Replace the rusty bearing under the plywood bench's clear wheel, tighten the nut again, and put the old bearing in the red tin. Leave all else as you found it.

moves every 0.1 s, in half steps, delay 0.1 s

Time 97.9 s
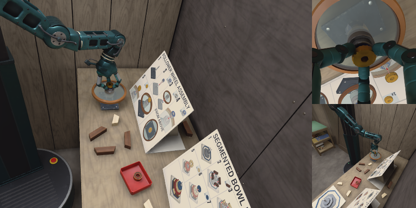C542 R471692479518598512581479555030t500477651i520511652m480512652e424614444

R500500500501618502500
R501500502503620501500
R501500502502620499500
R501500502502618499500
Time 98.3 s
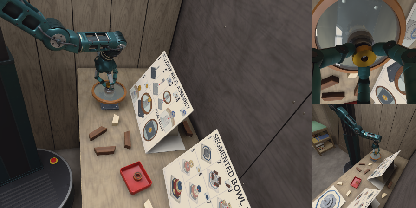C542 R471693480520598493594479472030t500477651i520511652m480512652e424616441

R503500501502618499500
R502500499502620499500
R502500499501620497500
R504500498501620497500
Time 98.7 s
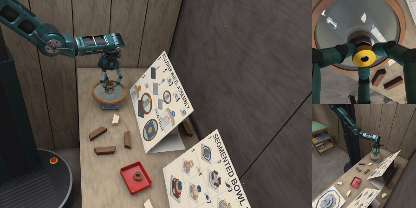C542 R471693480508598480539478410030t500477651i520511652m480512652e420620438

R504500498501620497500
R503500496501620497500
R502498499501602497500
R502498499501556497500
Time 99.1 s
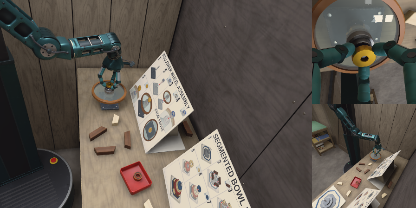C542 R471693480490598481459478411030t500476651i520511652m480512652e417623437

hold
hold
Rt500515493i481488490m518489490
Rt500506498i492495497m508495497
Rt500499500i500500501m499500500
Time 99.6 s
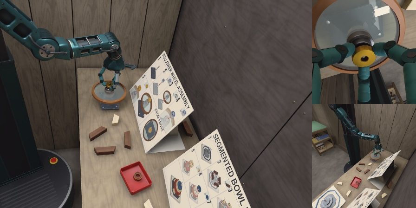C542 R472693480489598482453479415030t500476651i520512652m480512652e416623437

R499498498499492498500t500499500i501500500
R497500499500452500500t500499500i501501500m499501500
R497502499500406500500t500499500i502501499m498501500
R498500501502384499500t500498499i502501499
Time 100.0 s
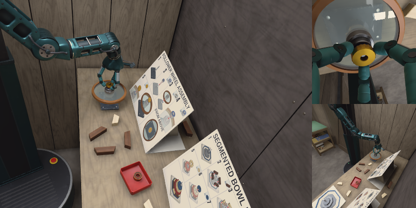C542 R471693479497598479485478404035t500473652i522513652m478513652e417623437

R498498501502382499500
R499498498500382500500
R499500498500382500500t500500501i502501501m498501500
R499500498501382502500t500500501
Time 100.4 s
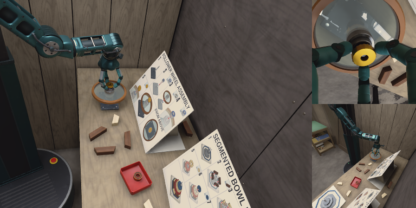C542 R471693479515598484565479427038t500472651i523514652m476514652e421620439

R499500498500382500500t500499501
R499498498500380500500i502501500m499501500
R501498497498380501500
R501500497498382501500t500499500
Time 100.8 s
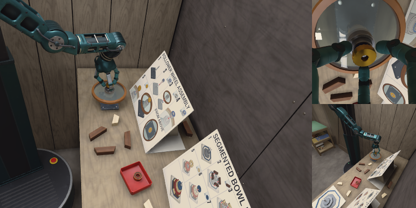C542 R471693479521598501598478504042t500471652i526515652m475515652e424615442

R501500497498384501500
R499500498500382500500
R502498499500382500500
R502500499498382501500
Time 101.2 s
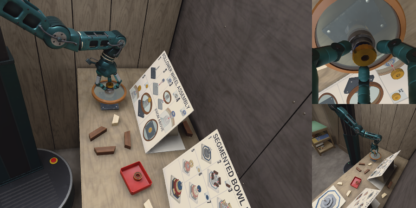C542 R471693479513598517559479578043t500470652i526515652m475515652e424614444

R503500501500382500500
R501500502500380500500
R500500500499382498500
R500500500499382498500
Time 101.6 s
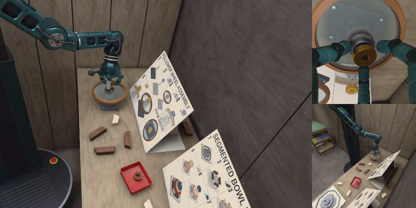C542 R472693479495598521478479595043t500470652i526515652m475515652e421617444

R501500502499382498500
R501500502500382500500
R501500502500382500500
R501500502502382499500
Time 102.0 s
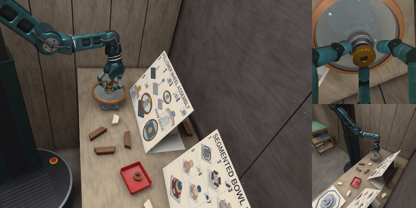C542 R472692479480598509412478543043t500470652i526515652m475515652e417621441

R501500502502382499500
R498500501502382499500
R498500501500390500500
R501500502501430497500
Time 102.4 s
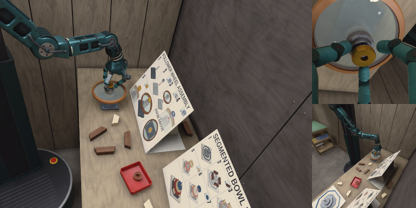C542 R471693480480598491410478462043t500470652i526515652m475515652e415623438

hold
R499500498500496500500
hold
hold
hold
